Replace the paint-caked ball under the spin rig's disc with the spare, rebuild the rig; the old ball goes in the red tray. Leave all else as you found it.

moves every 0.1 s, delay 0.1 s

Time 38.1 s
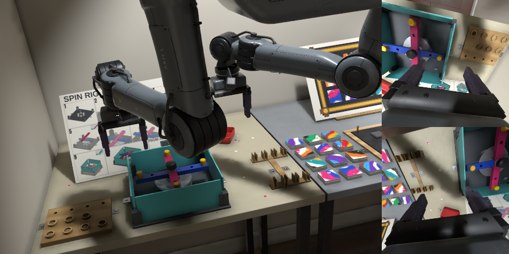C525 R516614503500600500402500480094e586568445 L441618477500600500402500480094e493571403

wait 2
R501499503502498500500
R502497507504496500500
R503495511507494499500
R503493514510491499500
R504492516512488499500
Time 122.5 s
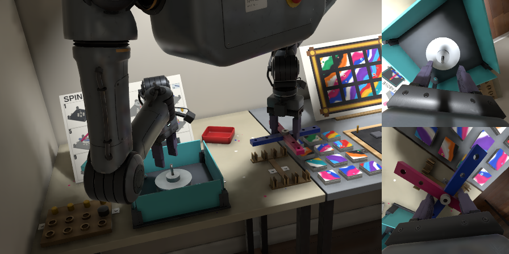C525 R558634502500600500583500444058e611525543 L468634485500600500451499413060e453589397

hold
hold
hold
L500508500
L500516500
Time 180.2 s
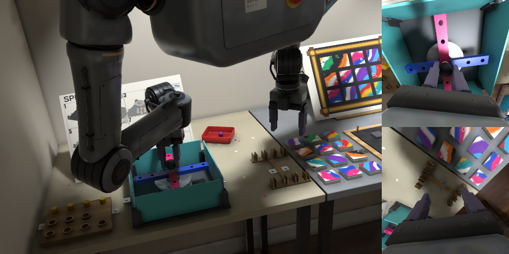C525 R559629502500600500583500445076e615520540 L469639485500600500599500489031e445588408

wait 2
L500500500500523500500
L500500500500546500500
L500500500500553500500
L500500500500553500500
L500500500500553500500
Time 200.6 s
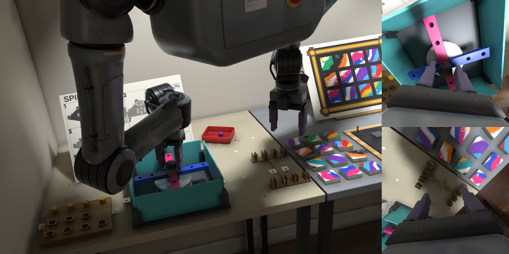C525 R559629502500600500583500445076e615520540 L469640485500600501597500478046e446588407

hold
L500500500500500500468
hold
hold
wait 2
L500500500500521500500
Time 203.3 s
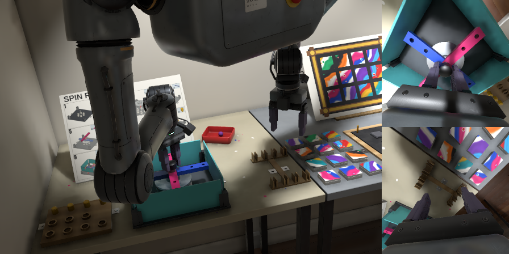C525 R559629502500600500583500445076e615520540 L469640485500600500425500434031e458589396

hold
hold
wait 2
L500500501500499500515
hold
hold
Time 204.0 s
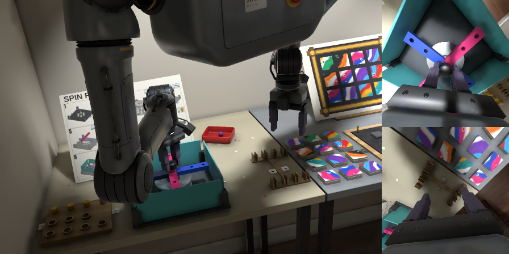C525 R559629502500600500583500445076e615520540 L469640485500600500426500433031e458589396

hold
hold
L500500499
L500495499
L499486499
L493483499500499500500
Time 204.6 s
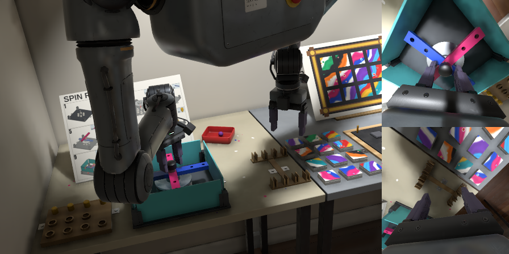C525 R559629502500600500583500445076e615520540 L469639485500600500426500432046e458589396

L483487498500497500500
L471493495500494500495
L458498492500492500500
L450500491499491500491
L446500491499490500500
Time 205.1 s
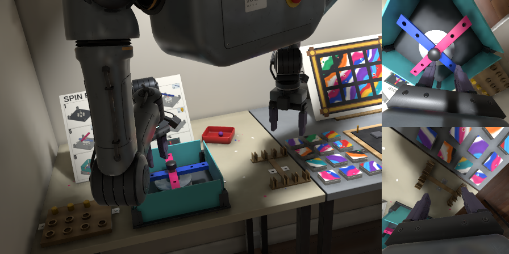C525 R559629502500600500583500445076e615520540 L457634483500600501432501427046e457589393

L445500491500490501488
L445500490500490501500
L447503491500491501500
L453508493500492501500
L464518494500493500497
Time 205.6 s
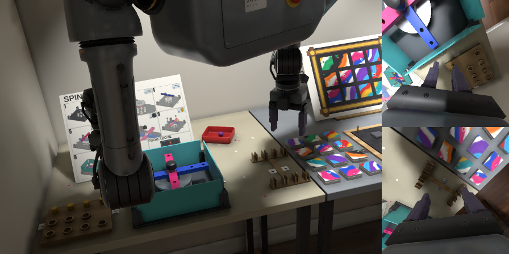C525 R559629502500600500583500445076e615520540 L427634476500600500447500415033e459589393

L479530496500496500500
L491534499500498501500
L498529500
L499519500
L500508500
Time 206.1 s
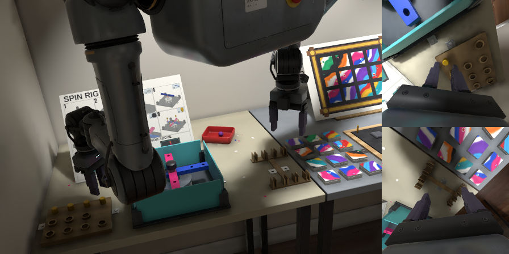C525 R559629502500600500583500445076e615520540 L416648474500600500453500412030e464589398

hold
hold
hold
L501508500
L501515500
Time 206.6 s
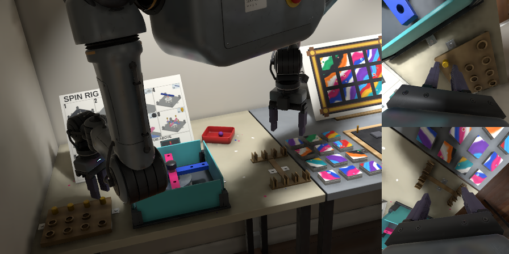C525 R559629502500600500583500445076e615520540 L416650474500600500453500412030e464589398

L501516500
L500513500500501500500
L499508500
hold
L500501500
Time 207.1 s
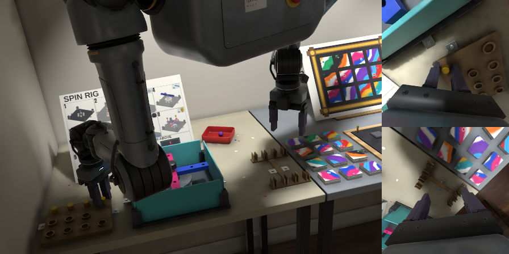C525 R559629502500600500583500445076e615520540 L416657474500600500452500412030e466589400

L500500500500500500470
L500500500
hold
hold
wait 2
L500499500
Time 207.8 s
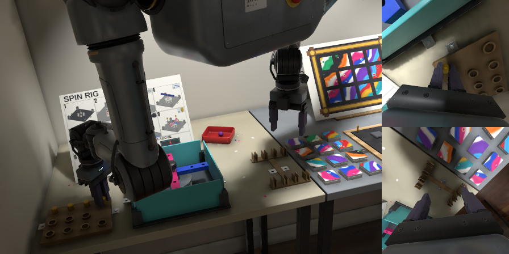C525 R559629502500600500583500445076e615520540 L416657474500600500452500412017e466589400

L500494500
L500487500
L500478500
L500471500
L500465500
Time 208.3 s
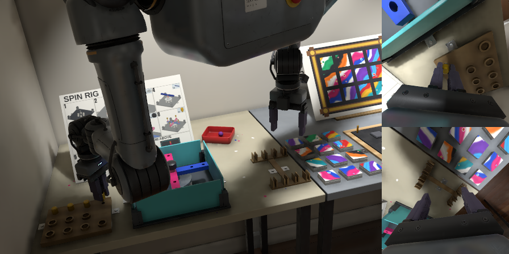C525 R559629502500600500583500445076e615520540 L416652474500600500452500412017e464589398

L502461500500499500500
L510464502500498500500
L520471504500496499500
L533482506500494499500
L544492508500492500500
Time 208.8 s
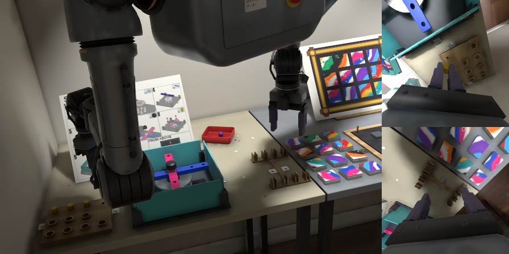C525 R559629502500600500583500444076e615520540 L421633475500600500455500410017e458589394

L550498508499490500500
L552500509500490499500
L552500511501490499500
L552500510500490499500
L552500510500490499500
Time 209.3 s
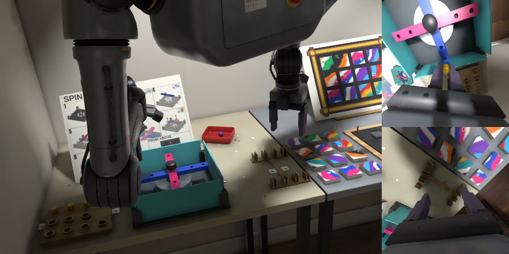C525 R559629502500600500583500445076e615520540 L448630481499600500472500404017e453588393

L553500510500490500500
L553500510500490500500
L552500510501490499500
L549500510501491499500
L545500509500492499500
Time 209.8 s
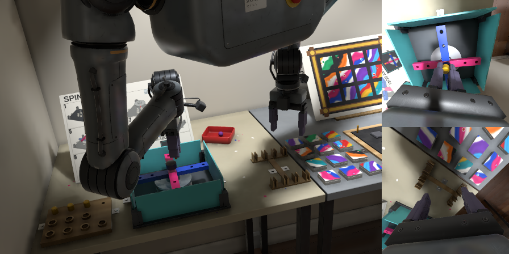C525 R559629502500600500583500445076e615520540 L476631487499600500491500400017e451589403

L534502507500494499500
L523504504500496500500
L512509502500498500500
L504513501
L500510500
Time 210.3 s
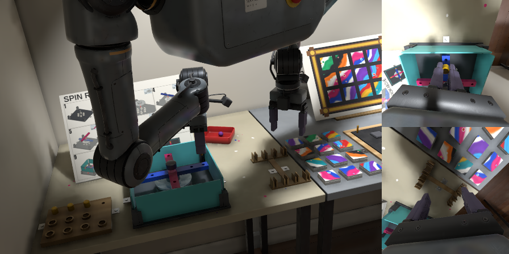C525 R559629502500600500583500445076e615520540 L492633491499600500501500400017e455589411

hold
L500500500
hold
L500500499
L499502499
L500504499
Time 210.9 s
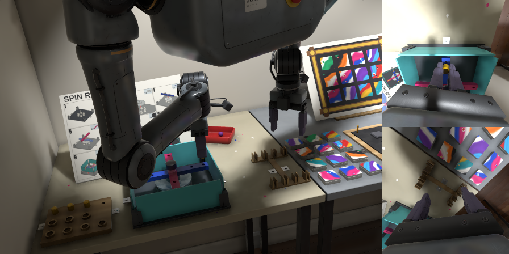C525 R559629502500600500583500445076e615520540 L493635491500600500501500400017e457589411

L500505499
L500506499
L499506500
L500505500
L500505500
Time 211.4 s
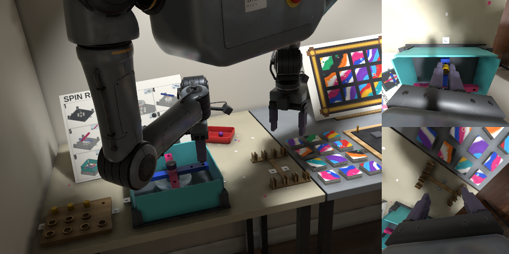C525 R559629502500600500583500445076e615520540 L492638490500600500501500400017e458589409

L500505500
L500505500
L500505500
L500506500
L500505500500499500514
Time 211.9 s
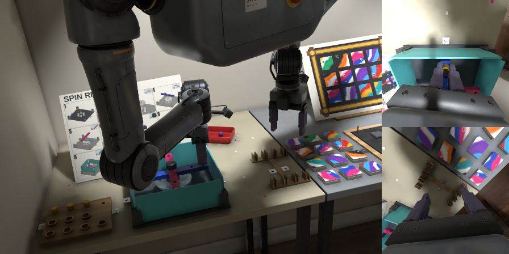C525 R559629502500600500583500445076e615520540 L492641490500600500501500400017e459589409

L500503500
hold
hold
hold
hold
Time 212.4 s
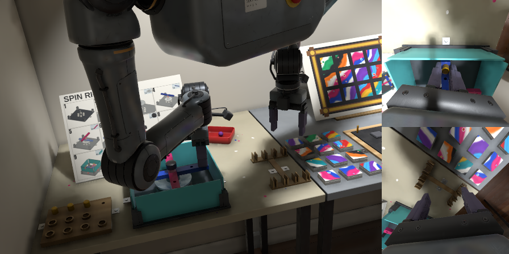C525 R559629502500600500583500445076e615520540 L492643490500600500502500400029e459589408

hold
hold
L500490500
L499481500
L495479500500501500500
L488483498500502500500
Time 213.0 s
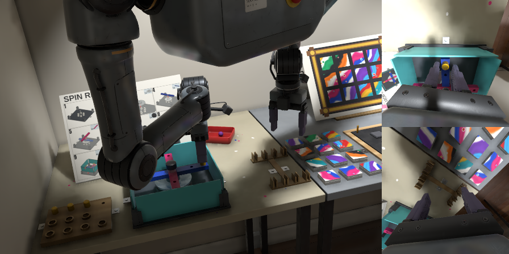C525 R559629502500600500583500445076e615520540 L492637490500600500502500400031e457589409

L477490496500504500500
L465497494500506500500
L456500492500508500500
L451500491500508500500
L449500491500508500500
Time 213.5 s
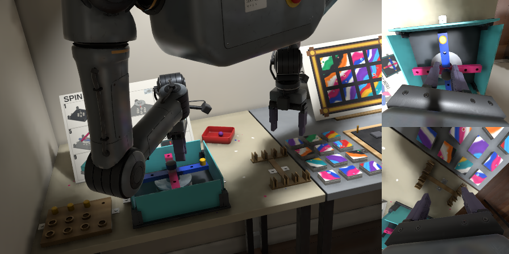C525 R559629502500600500583500445076e615520540 L475633487500600500491500400031e453589402

L448500492500509500500
L448501492500509501500
L449501491500508501500
L449500491500508501500
L449500491500509500500
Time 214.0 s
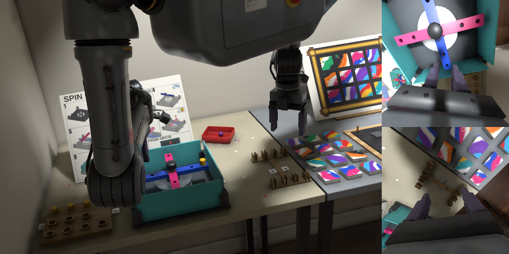C525 R559629502500600500583500445076e615520540 L446634480500600500475501403031e455589392

L448500492500509500500
L449500491499508501500
L449500492499508501500
L450501492500508501500
L458508493500507501500
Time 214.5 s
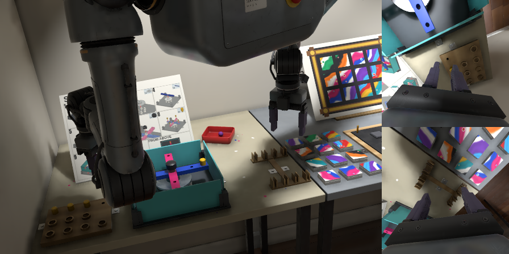C525 R559629502500600500583500445076e615520540 L418634474501600500459500409031e459589395

L467516495500506500500
L479527497500504500500
L490533499
L497529500
L500520500
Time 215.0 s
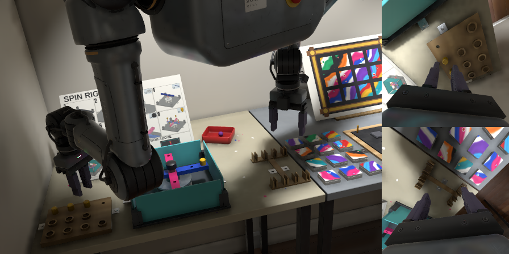C525 R559629502500600500583500445076e615520540 L405646471501600500453500412031e461590402

L500510500
hold
hold
hold
L500508500
L500516501
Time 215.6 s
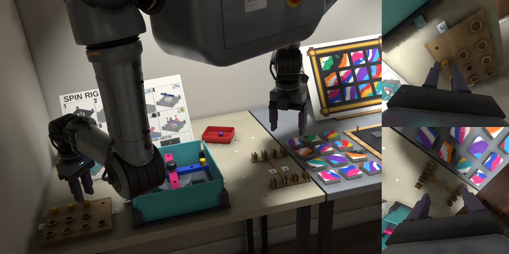C525 R559629502500600500583500445076e615520540 L405650472500600500453500412031e462590402

L501516501
L501512500
L500508499
hold
hold
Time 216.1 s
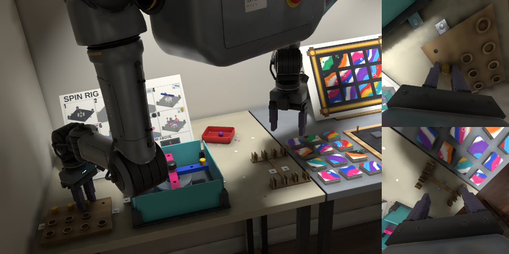C525 R559629502500600500583500445076e615520540 L405657472500600500453500412031e463590404

L500500500500500500470
hold
hold
hold
hold
hold
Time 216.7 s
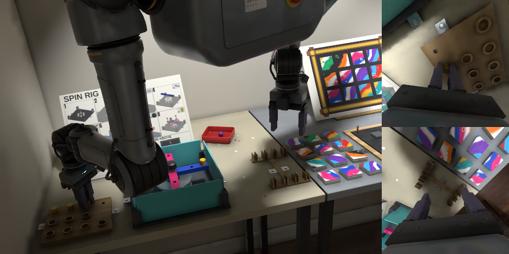C525 R559629502500600500583500445076e615520540 L405657472500600500453500412017e463590404

L500499500
L500493500
L500486500
L500477500
L500468500500501500500
L502461500
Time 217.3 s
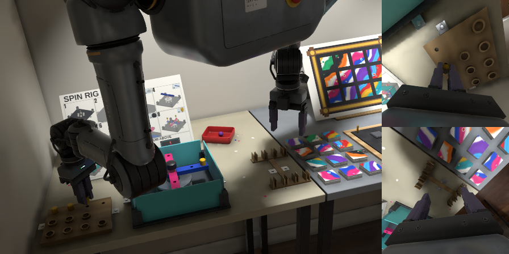C525 R559629502500600500583500445076e615520540 L405651472500600500453500412017e463590402

L507460499500502500500
L519469497500506500500
L532480494499510500500
L545491491499513499500
L552498490500515499500
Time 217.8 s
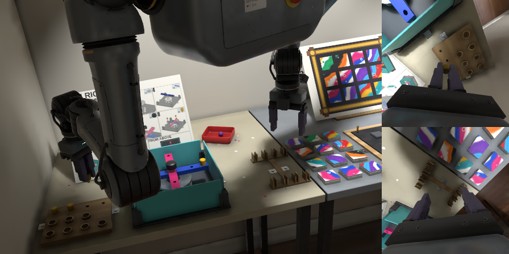C525 R559629502500600500583500444076e615520540 L413633471499600500445500417017e461589395

L555500490500516500500
L555500490500516500500
L555500490500516499500
L555500490500516499500
L555500490500516499500
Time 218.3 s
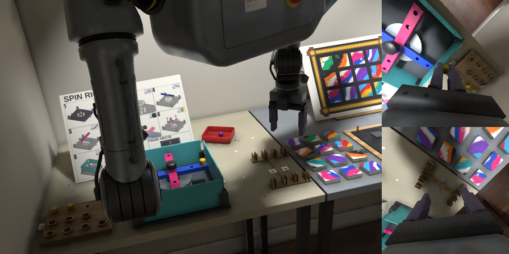C525 R559629502500600500583500445076e615520540 L443633466499600500422499437017e463586378

L553501491500516499500
L546501492500514499500
L537501494500511499500
L523505496500507499500
L511509499500503500500
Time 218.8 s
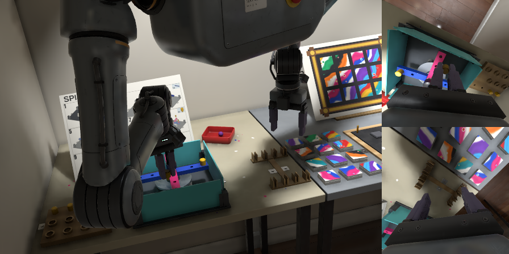C525 R559629502500600500583500445076e615520540 L470633462500600500408500460017e456584373

L504507500
hold
hold
hold
L500501500
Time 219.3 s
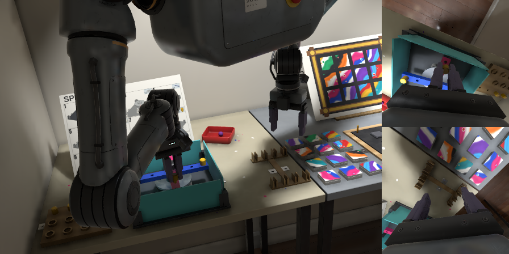C525 R559629502500600500583500445076e615520540 L473635462500600500407500463017e455584373

L500504500
L500505499501501500500
L500505499
L500505499500500500500
L500506500
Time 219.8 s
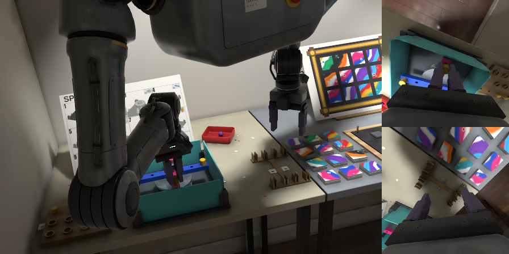C525 R559629502500600500583500445076e615520540 L473638461500600500407500463017e455584373

L500505501
L499505500
L499505500
L500505500
L501505500
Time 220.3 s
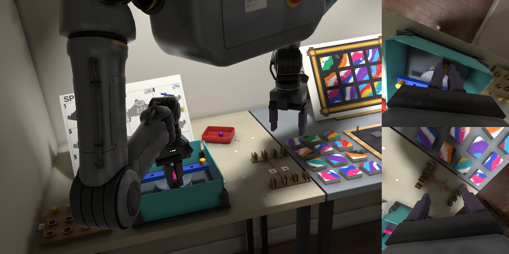C525 R559629502500600500583500445076e615520540 L473641462500600500407500463017e455584373

L500506500
L500505500500500500513
hold
hold
hold
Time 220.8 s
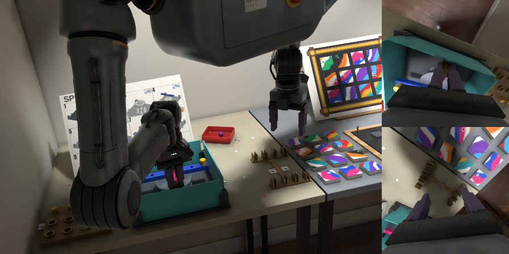C525 R559629502500600500583500445076e615520540 L473643462500600500407500463017e455584373

hold
hold
hold
hold
L499490500
L497481500
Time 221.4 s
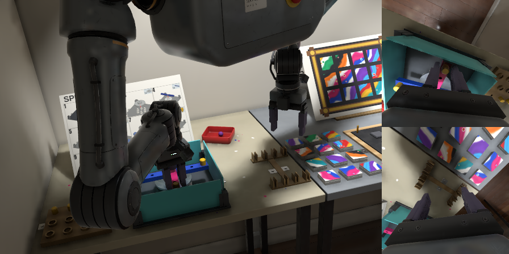C525 R559629502500600500583500445076e615520540 L473642462500600500407500463030e455584373

L489483501500497500500
L478490503500494500500
L465495506500491500500
L454499507499488500500
L448500507499487500500
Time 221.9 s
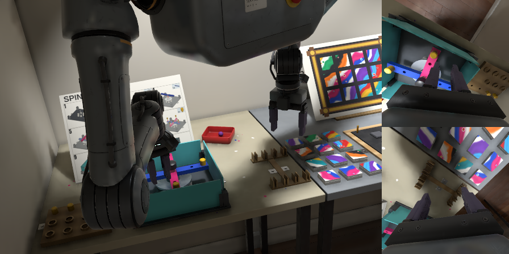C525 R559629502500600500583500445076e615520540 L461636463500600500412500453030e459584372

L445500507500486500500
L444500508500486501500
L444500508500486501500
L444500509500486501500
L444500508500486501500
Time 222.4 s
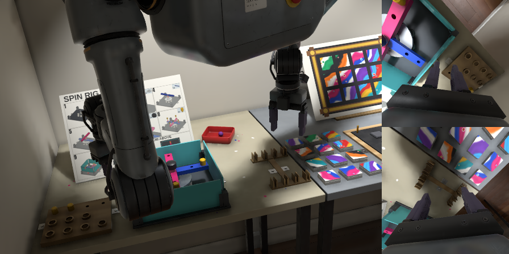C525 R559629502500600500583500445076e615520540 L431636466501600500427501432030e468587382

L444500508500486501500
L445500508500486501500
L449503508500487501500
L455509507500489501500
L468521505500492500500
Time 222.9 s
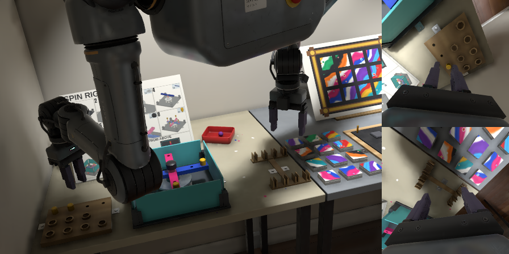C525 R559629502500600500583500445076e615520540 L401637469500600500447500415030e461589399

L482530503500495500500
L493529501
L498522500
L500512500
hold
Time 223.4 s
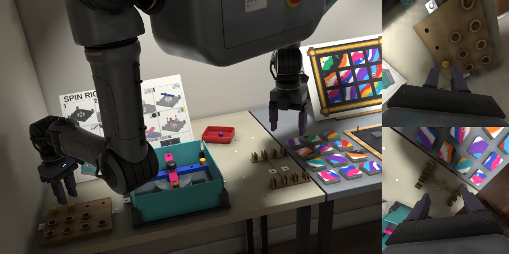C525 R559629502500600500583500445076e615520540 L394650469501600500452500412030e458589407

hold
hold
L500508500
L500515500
L500516500
L500513500
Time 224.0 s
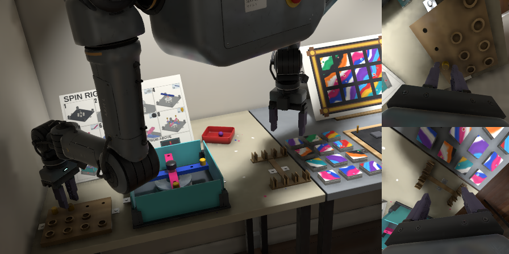C525 R559629502500600500583500445076e615520540 L394654469500600500452500412030e459589408

L500508500
L500503500500500501471
hold
L500500500500500500500
hold
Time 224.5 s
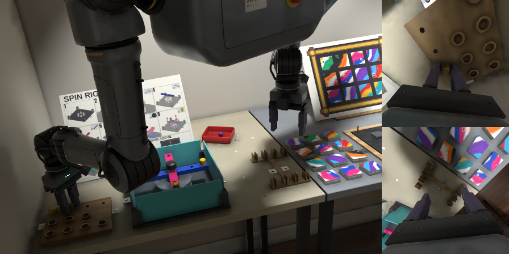C525 R559629502500600500583500445076e615520540 L394657469500600500452500412030e459589408

L500500500
hold
L500499500
L500493500
L500486500
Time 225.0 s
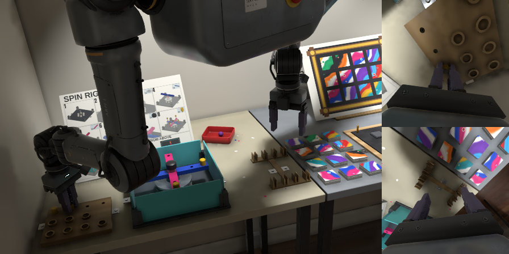C525 R559629502500600500583500445076e615520540 L394657469500600500452500412017e459589408

L500476500
L500468500
L502462501500501500500
L507460504500502500500
L518468509500505499500
